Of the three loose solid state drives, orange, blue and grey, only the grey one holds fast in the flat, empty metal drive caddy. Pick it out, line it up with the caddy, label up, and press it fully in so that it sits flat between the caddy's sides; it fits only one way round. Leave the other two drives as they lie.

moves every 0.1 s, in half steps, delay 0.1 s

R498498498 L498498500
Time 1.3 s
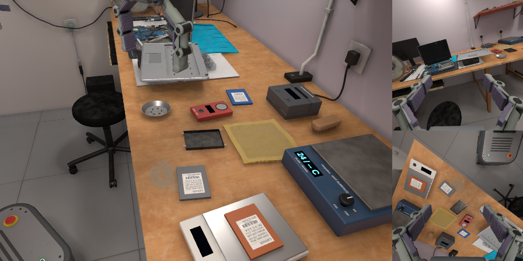C537 R480542358500600500424500564106e447448294 L345563487598507521519521404106e261509418

R500498498
R512498494500496496500e496510496
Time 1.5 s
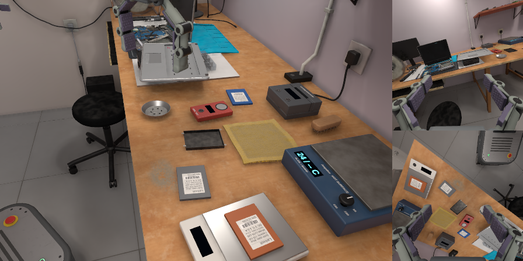C537 R481542358500600500424500564106e447447294 L345563487598507521519521404106e261509418

R530498488500490492500e490530488
R554500478498482486500e482554478
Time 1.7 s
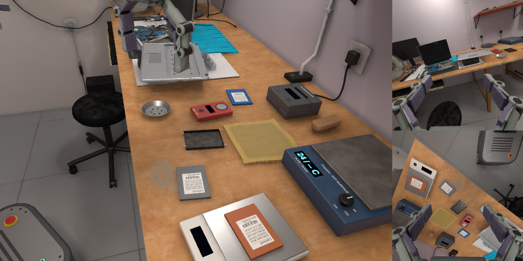C537 R481542358501600500423501564106e447447294 L345563487598507521519521404106e261509418

R576502466496476480500e480572480
R592508454492470478500e474592482
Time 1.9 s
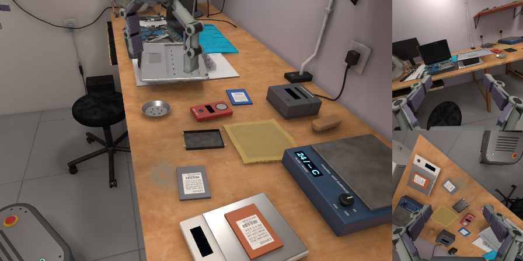C537 R486542356504600500420503560106e446451293 L345563487598507521519521404106e261509418

R598518444486464476500
R594532438480460480500
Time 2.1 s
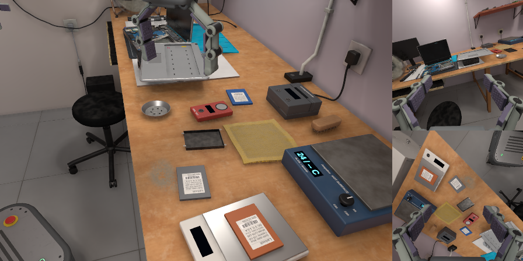C537 R493543353510600499416509554106e444456291 L345563487598507521519521404106e261509418

R580548440472458484500
R558562450468458494500
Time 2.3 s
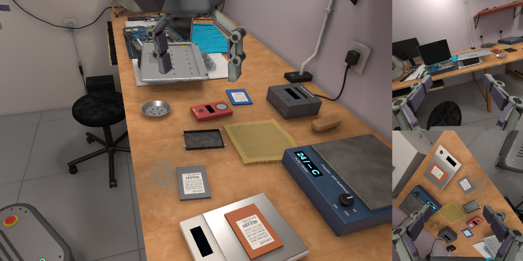C537 R500545348515599495411516544106e442465291 L345563487598507521519521404106e261509418

R532574466464456502500
R506580488462454512500
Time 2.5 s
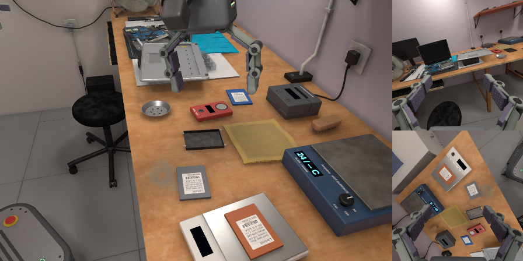C537 R506551343518598488407521529106e438482296 L345563487598507521519521404106e261509418

R484580510464454520500
R466572532466454526500
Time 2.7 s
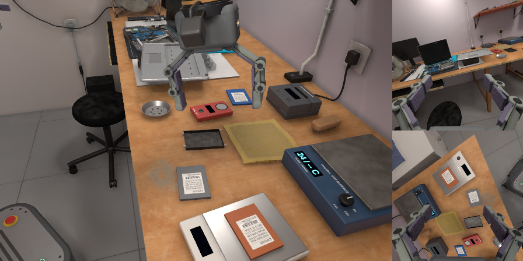C537 R506558343515597480403518516106e435492303 L345563487598508521519521404106e261509418

R456562546470458528500
R452548552476462526500
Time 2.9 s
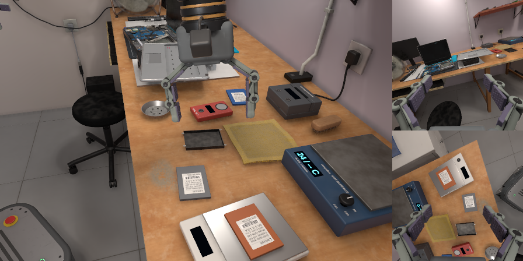C537 R504562345512596476401514506106e434496307 L345563487598508521519521404106e261509418

R458534550480468522500
R468520538486476518500
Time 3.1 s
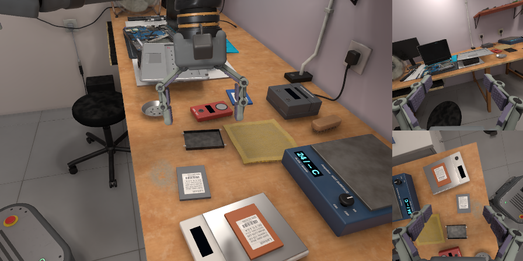C537 R501566349508595470400507496106e432502315 L345563487598507521519521404106e261509418

R480510524
hold
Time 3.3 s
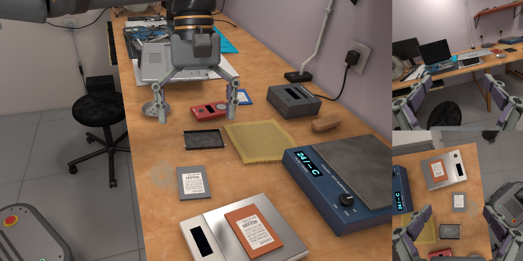C537 R498568352505594467401501489106e431504321 L345563487598507521519521404106e261509418

hold
hold
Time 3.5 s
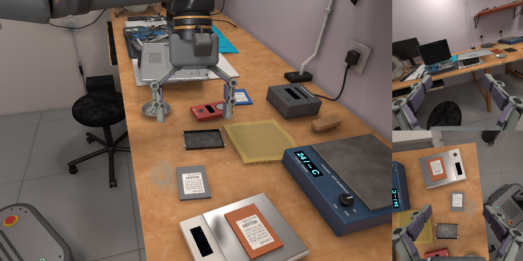C537 R498568353504594466401500487106e431505324 L345563487598507521519521404106e261509418

R498498498
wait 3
R498498498
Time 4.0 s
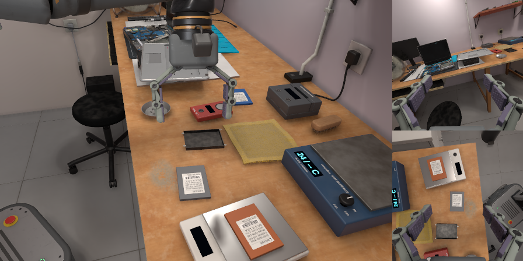C537 R498568353504594466401500487106e431505324 L345563487598507521519521404106e261509418

R496496496
hold
hold
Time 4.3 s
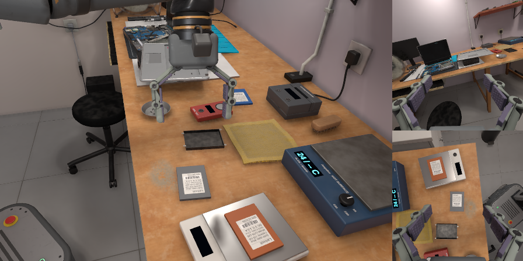C537 R497568353504594466401500487106e430505323 L345563487598507521519521404106e261509418

hold
hold
R498498500500500500476
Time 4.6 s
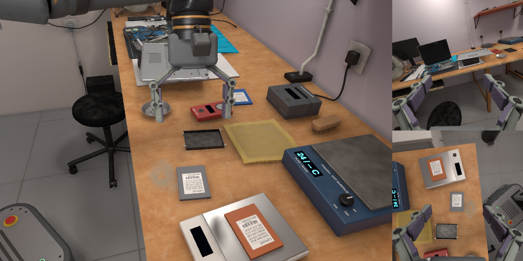C537 R497568353504594466401500487106e430505323 L345563487598507521519521404106e261509418

hold
hold
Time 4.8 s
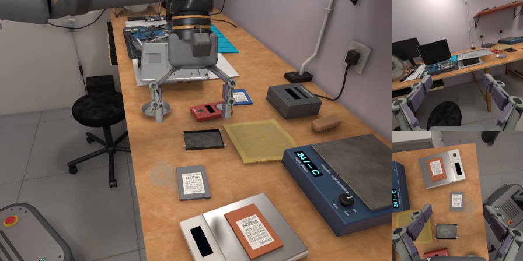C537 R497568353504594466401500487100e430505323 L345563487598507521519521404106e261509418

hold
hold
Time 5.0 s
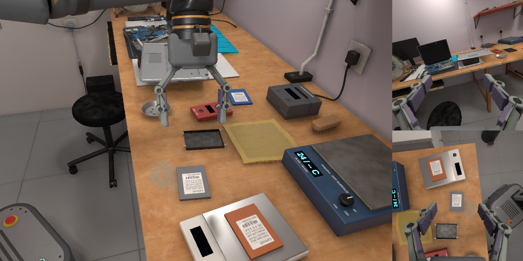C537 R497568353504594466401500487083e430505323 L345563487598507521519521404106e261509418

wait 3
R500500498 L498500498
R500508498e500510500 L498508498e502512500
